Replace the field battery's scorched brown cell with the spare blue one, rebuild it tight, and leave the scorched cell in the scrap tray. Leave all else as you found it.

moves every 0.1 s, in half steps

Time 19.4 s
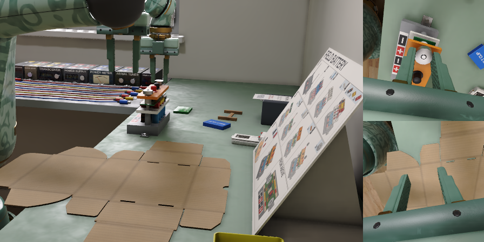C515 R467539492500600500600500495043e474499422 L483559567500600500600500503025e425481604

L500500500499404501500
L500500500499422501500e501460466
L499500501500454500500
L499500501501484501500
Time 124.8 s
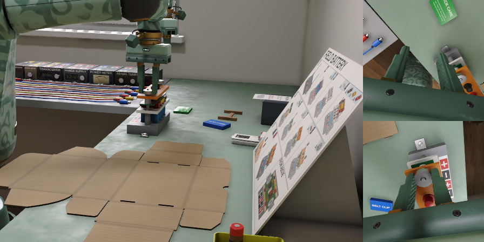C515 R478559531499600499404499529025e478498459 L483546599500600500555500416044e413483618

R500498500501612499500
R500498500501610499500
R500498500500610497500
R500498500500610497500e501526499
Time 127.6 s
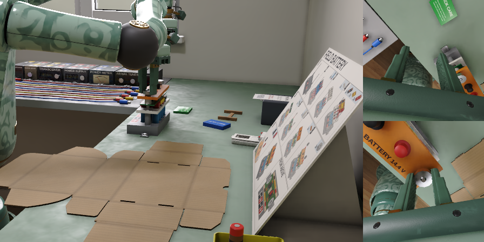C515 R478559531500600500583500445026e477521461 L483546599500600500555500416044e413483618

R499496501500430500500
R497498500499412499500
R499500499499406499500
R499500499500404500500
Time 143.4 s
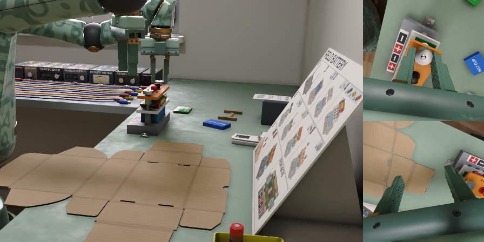C515 R468540500500600500457500590064e476494429 L484559567500600500600500506025e427529605

L499500504501422501500
L497498500501400501500e499474513
L499496499500392500500
L499498499500390500500
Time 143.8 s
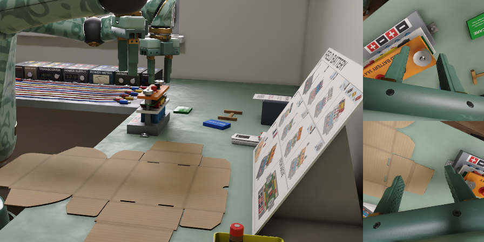C515 R468541500500600500457500590064e476494429 L483559567500600500573500568044e427524608

L499498499500390500500
L499498499500390500500
L499498499499390501500
L499498499499390501500
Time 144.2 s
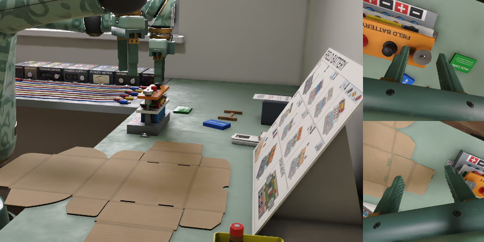C515 R468540500500600500457500590064e476494429 L483559567500600500499500600044e426516610

L500498500500390500500
L500498500500390500500
L499498499500390500500
L499498499499390501500
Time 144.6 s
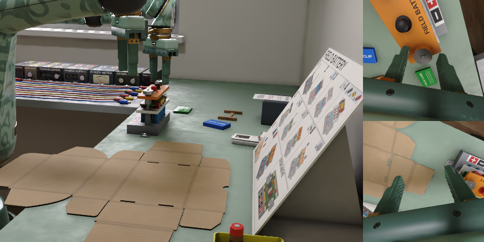C515 R468540500500600500457500590064e476494429 L483559567500600501425500566044e426509611

L499498499499390501500
L499498499500390500500
L499498499500390500500
L499498499499390501500
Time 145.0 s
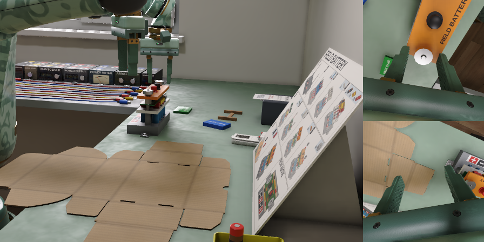C515 R468540500500600500457500590064e476494429 L483559567500600501401500489044e426502611

L499498499499394501500
L500498500499412501500
L500498500500434500500
L499500499500464500500
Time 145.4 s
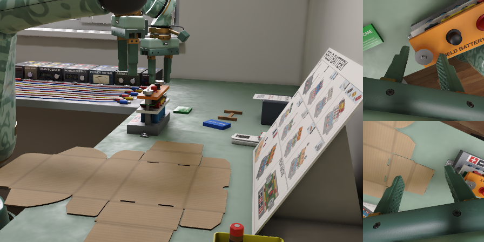C515 R468540500500600500457500590064e476494429 L483559567500600500426500433044e426497611

L499498499500488500500
hold
L499500501500500500460
L499500501500500500460
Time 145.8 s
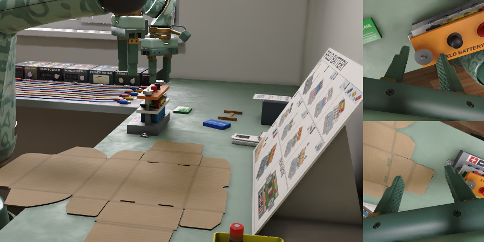C515 R468540500500600500457500590064e476494429 L483559567500600500433500425036e426497610

L499498499500500500464
L500498500
L500498500500506500500
L500498500500534500500
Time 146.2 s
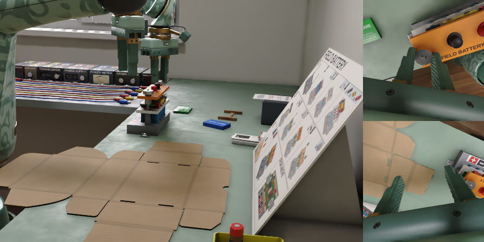C515 R468540500500600500457500590064e476494429 L483559567500600500431500428025e426497610

L499498501500566500500
L499498501501592499500
L499498501500606497500
L500498500500612497500
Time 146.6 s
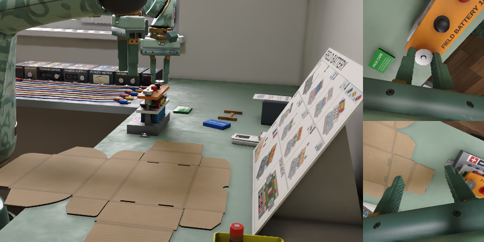C515 R468541500500600500457500590064e476494429 L483559567499600500401499487025e426502611

L499498501500614497500
L499498501500616497500
L500498500500616497500
L497498497501616499500
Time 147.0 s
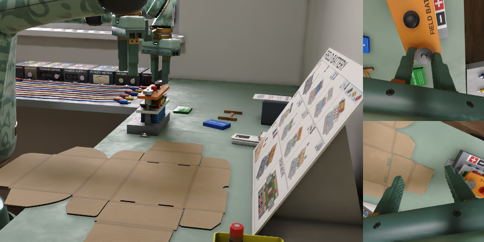C515 R468541500500600500457500590064e476494429 L484559567500600500418500558027e426509611

L496500499501614499500
L497500500501612499500
L496500502500614497500
L496500502500614500500
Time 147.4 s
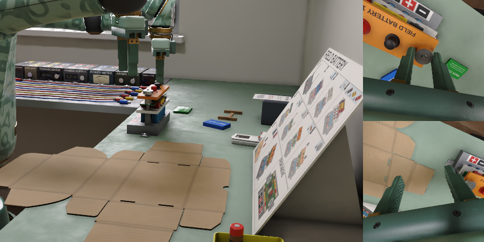C515 R468540500500600500457500590064e476494429 L484559567500600500488500599027e426516610

L497500503500612500500
L500500503501598499500
L500500503501582499500
L499500504500550500500
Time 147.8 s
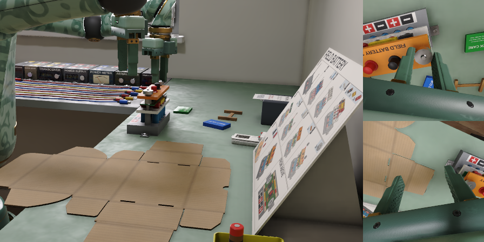C515 R468540500500600500457500590064e476494429 L483559567500600500560500580027e427521609

hold
hold
hold
L500500503501512499500
